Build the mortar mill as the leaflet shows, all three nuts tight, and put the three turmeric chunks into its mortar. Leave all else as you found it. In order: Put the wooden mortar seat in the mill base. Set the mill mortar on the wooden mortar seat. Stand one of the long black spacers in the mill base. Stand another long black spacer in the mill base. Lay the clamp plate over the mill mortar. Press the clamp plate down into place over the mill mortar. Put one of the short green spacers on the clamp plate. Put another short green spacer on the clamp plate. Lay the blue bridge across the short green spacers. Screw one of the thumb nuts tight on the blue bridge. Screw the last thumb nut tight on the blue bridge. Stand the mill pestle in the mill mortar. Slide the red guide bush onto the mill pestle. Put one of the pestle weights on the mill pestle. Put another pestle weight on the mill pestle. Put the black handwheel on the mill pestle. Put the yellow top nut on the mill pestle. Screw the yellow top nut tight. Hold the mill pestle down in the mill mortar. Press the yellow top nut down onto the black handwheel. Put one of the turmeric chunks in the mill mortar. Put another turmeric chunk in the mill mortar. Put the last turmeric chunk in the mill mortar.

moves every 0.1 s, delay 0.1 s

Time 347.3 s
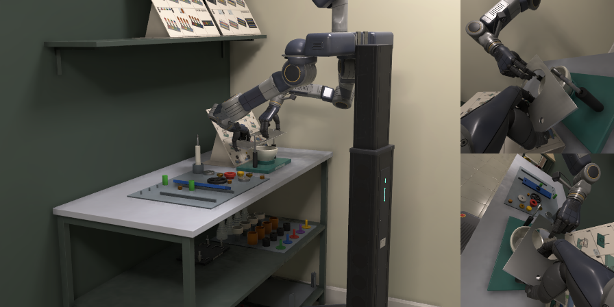C512 R546634978512599507424514436048t515513624i523580625m506573624r490541557l478542551e629589969 L510643955506595531425525438031t516487624i517425624m506456565r491459557l479459552e506585853

R500496496499499506500 L501490498496500505500
R500496496499499505500 L501491499496500504500t503467493r500498499
L501493499497500503500
R500498496500498502500 L502495499498500503500
hold
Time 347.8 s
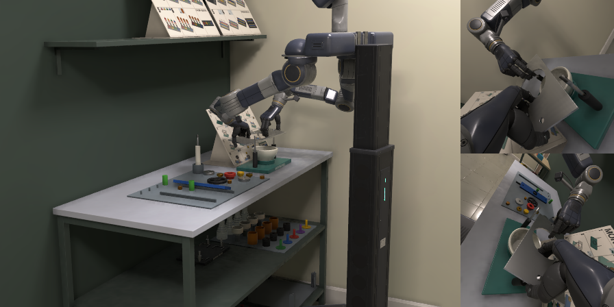C512 R546634978504600505424506436047t515514624i523580625m506573624r490542556l478542551e633592967 L510639955500597526424517437032t516487624i518425624m506455563r490457556l478458551e503581853

hold
R499497496500499500500
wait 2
R500497496500499501500 L502498499499500501500
R500497496499499501500 L502496499498500502500
R500497496498499502500 L501494499496500503500
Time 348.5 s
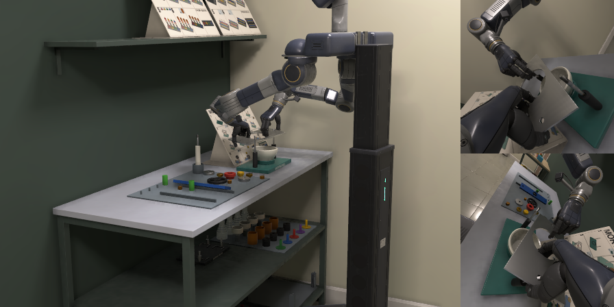C512 R546634978502600505424504435047t515515624i523580625m506573624r490542556l478542551e633592966 L510638955500597525424516437032t516487624i518425624m506455563r490457556l478458551e503580853

R500497496497499503500 L501492499495500503500
R500498496496499503500 L502491499494500504500
R500498496495499503500 L502489499493500504500
R500498497495498504500 L502488499493500504500
R500497497495498504500t501530493i499478497m500490498r500501499e499500500 L503488500493500504500
